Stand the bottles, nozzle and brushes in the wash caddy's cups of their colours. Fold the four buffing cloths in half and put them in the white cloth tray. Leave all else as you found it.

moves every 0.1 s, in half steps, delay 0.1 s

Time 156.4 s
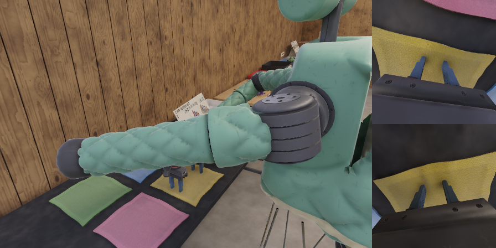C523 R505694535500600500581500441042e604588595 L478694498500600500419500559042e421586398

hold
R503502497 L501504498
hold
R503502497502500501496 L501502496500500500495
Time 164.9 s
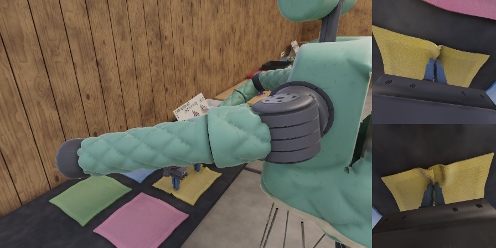C523 R505693535500600500581500441005e604587595 L477693498500600500420500559004e421586398

R501456496 L503456497
R503452497 L501450496
R501448498 L500450497
R500450497 L500452497e496474502
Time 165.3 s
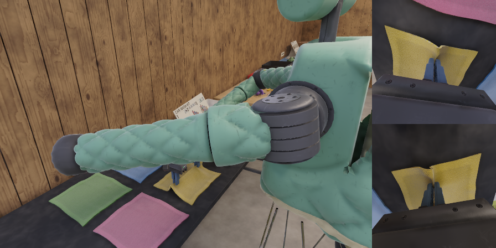C523 R505684535499600500581501441005e606584596 L478684498500600501420499559004e420582396

R500450497 L500450497
R500450497 L501448498
R501450498e495476503 L503450497
R501448498 L500450497
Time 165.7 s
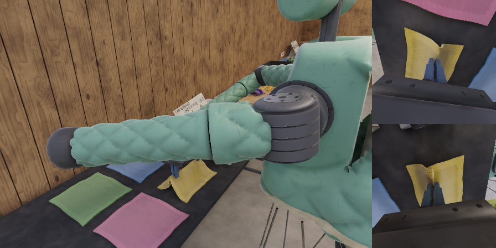C523 R505674535499600500581501441005e607580597 L478674498500600500420500559004e419576396

R501450498 L500450497
R500450497 L503450497
R501450496 L500448497e499474504
R501450496 L500450497e499474504
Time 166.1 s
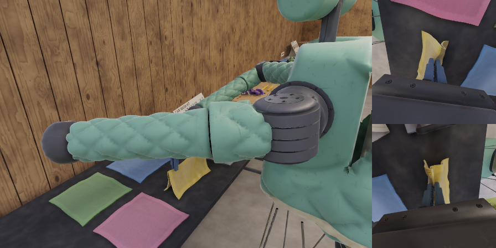C523 R505664535499600500581501441005e609574598 L478664498500600501420499559004e418571394

R501450498 L500450497e499476502
R501450498 L500452497e498482499
R500456497 L500456497e500482503
R500464497 L501464496
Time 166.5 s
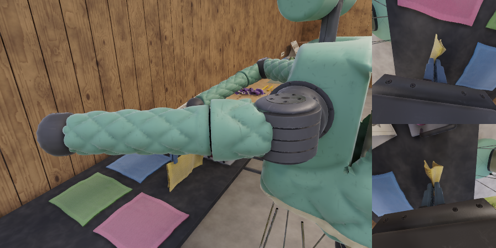C523 R505654535499600501581501441005e610570599 L478654498500600500420500559004e417565393

R500472497 L501472496
R501478498 L501482496498500499500
L501488498
hold
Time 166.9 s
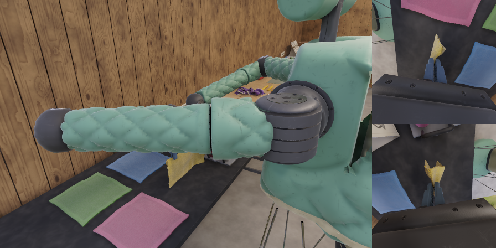C523 R505649535499600500581501441005e610567599 L478649498500600500420500559004e417561393

hold
hold
hold
hold
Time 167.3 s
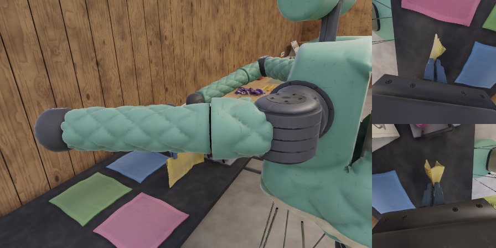C523 R505649535500600500581501441005e611567599 L478649498500600500420500559004e417561393

hold
hold
hold
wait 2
R500486497 L500486497
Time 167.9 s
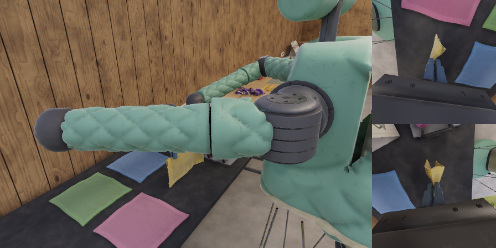C523 R505649535500600500581501441005e611567599 L478649498500600500420500559004e417561393

R500472497 L500474497
R501456496 L501458496
R501446496 L501446496
R500432497e494472501 L500432497
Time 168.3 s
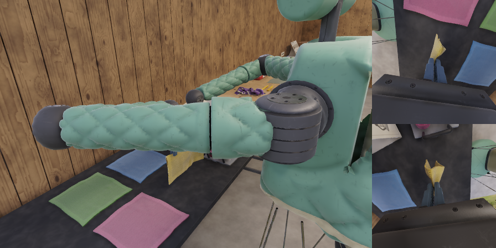C523 R505644535499600500581501441005e611565599 L478644498500600500420500559004e417559392

R500420497498500499500e497462503 L500422497e498460496
R501416496 L500416497502500501500e501456498
R501414498 L501414498e503458500
R501414498 L503416497e503466500
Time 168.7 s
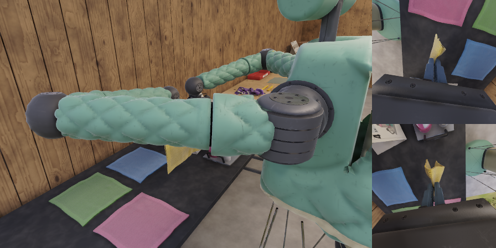C523 R505628535500600500581500441005e612558599 L477628498500600501420499559004e416550390

R501416498 L501416496e503464497
R500412497 L500414497e503462497
R501420496 L500420497e503468497
R501426496 L500426497e504470501
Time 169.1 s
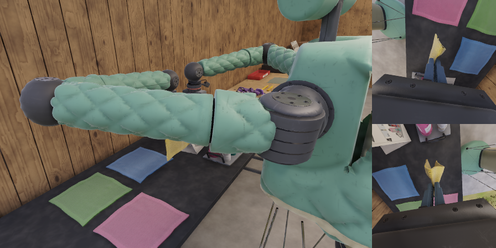C523 R505611535500600500581500441005e613550599 L478611498500600501420499559004e417541389

R500438497 L500438497e504472501
R500452497 L500452497e503484503
R500466497 L500466497e502494504
R501480496 L501480496
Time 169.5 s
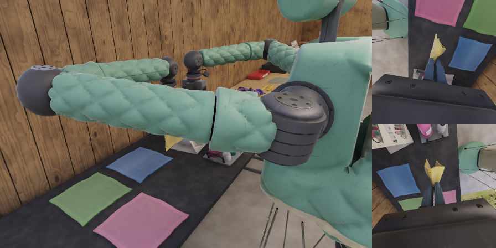C523 R505600535500600500581500441005e614545599 L478600498500600501420499559004e418535388

hold
hold
hold
hold
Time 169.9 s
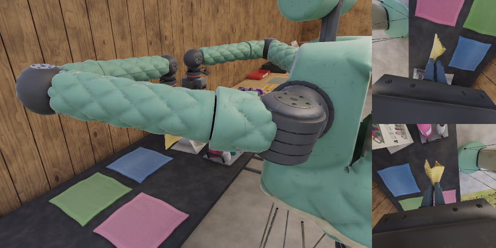C523 R505598535500600499581500441005e614544599 L478598498500600501420499559004e418534387

hold
B500499500
B500497501
R501496498 B500495501
L501498498 B500492501
B500489501
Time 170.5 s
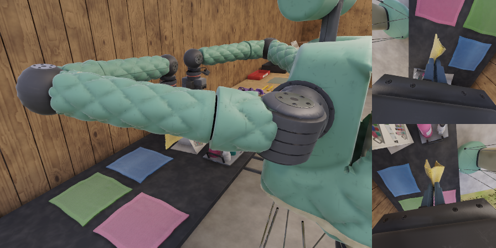C523 R505598536500600500581500441005e614544600 L478598499500600501419499559004e419534388

B500486502
B499483503
B499480503
B500478504
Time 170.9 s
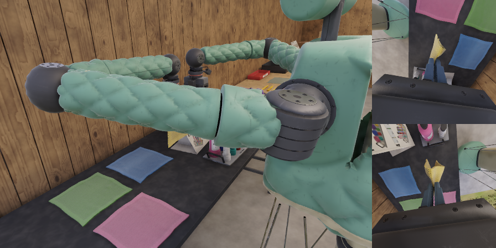C523 R508598540500600500581500442005e617544604 L481598503500600501419499559004e422534392

B500476504
B499473504
B499470504
B500468505
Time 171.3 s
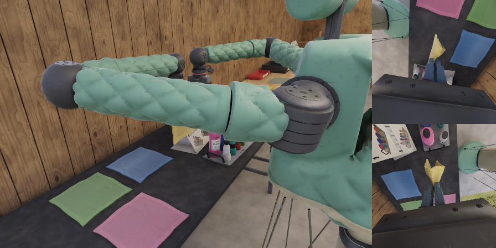C523 R513598547500600500582500443005e621544612 L486598509500600501418499558004e428534397

B500466505
B499464506
B499461506
B499459506
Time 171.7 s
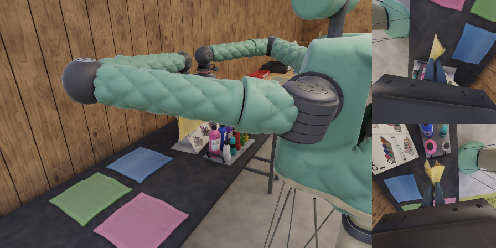C523 R519598556500600500583500444005e626544624 L493598519500600501418499557004e437534406

B500457506
B500455507
B499453508
B499451508
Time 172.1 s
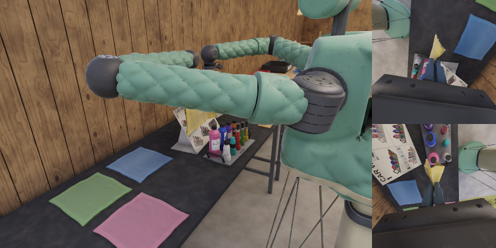C523 R527598569500600500584500445005e633544638 L502598530500600501417499555004e448534417

L503496497500498500500 B499449508
B499447508
B499446508
B500444508
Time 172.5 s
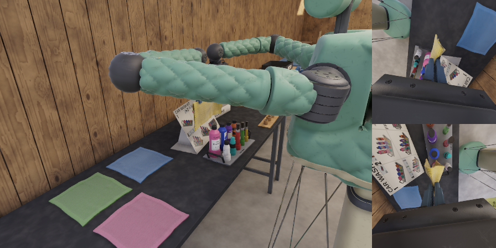C523 R536598583500600500585500447005e640544655 L512598544500600501415500553004e460534430

B500444509
B499442509
B499442509
B499439509
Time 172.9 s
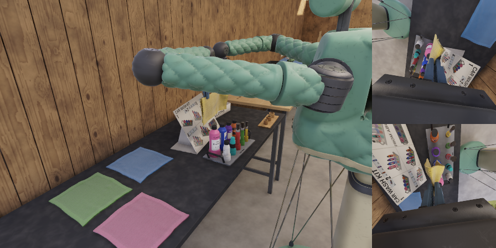C523 R546598601500600499586500449005e648544675 L522598561500600500414500551004e474534445

R501496496 B499438510
B499439509
B499438509
B499437510
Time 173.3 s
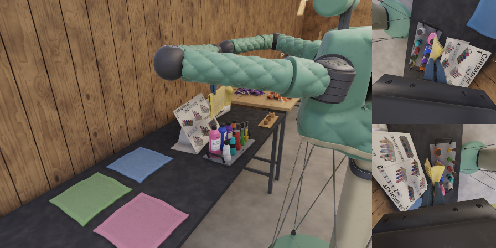C523 R556598619500600500588500452005e656544696 L534598579500600500412499548004e488534461

B499436510
B500436510
B500436510
B499437510
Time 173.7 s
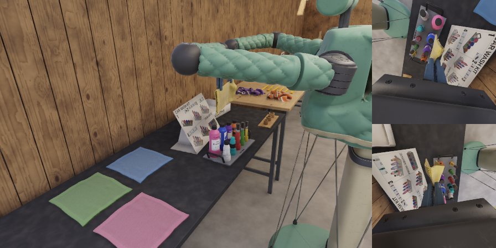C523 R566598638500600500589500454005e663544718 L544598598500600500411500546004e503534479

B499436510
B499437509
B499436510
B499437510
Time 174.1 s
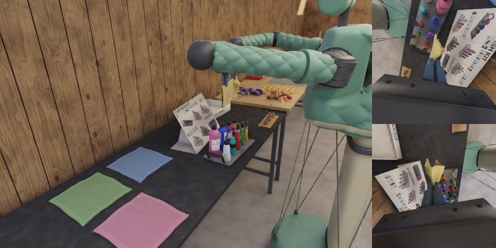C523 R575598658500600500590500457005e670544741 L555598617500600500410500543004e517534497

B499438509
B499437509
B499439510
B500440510
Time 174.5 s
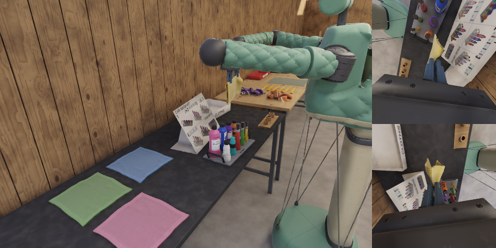C523 R584598678500600500591500459005e677544763 L565598636500600500409500541004e530534515

B500440509
B499442509
B499443509
B499445508
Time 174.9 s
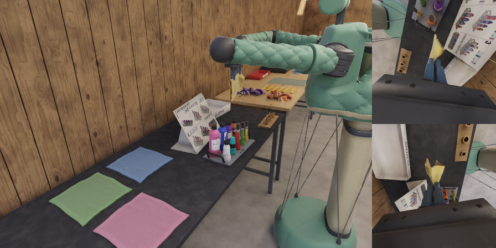C523 R591598697500600499592500462005e682544785 L574598655500600500408500538004e542534533

B499445508
B499448508
B500450508
B500451508
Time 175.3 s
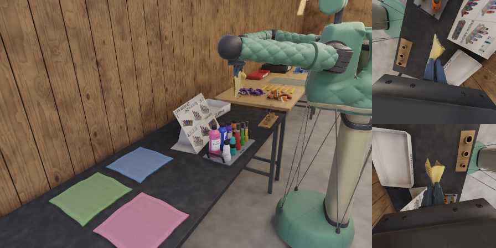C523 R598598715500600499593500464005e687544804 L582598672500600500407499536004e553534549

B499453507
B499455507
B499457507
B499458507
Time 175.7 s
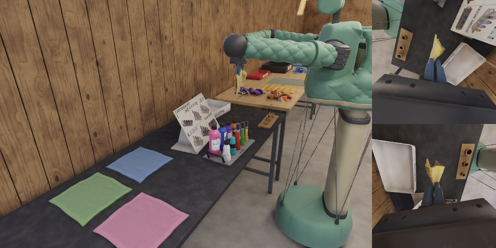C523 R603598730500600499594500466005e690544822 L588598687500600500406500534004e561534564

B499461506
B500462506
B500466505
B500468505
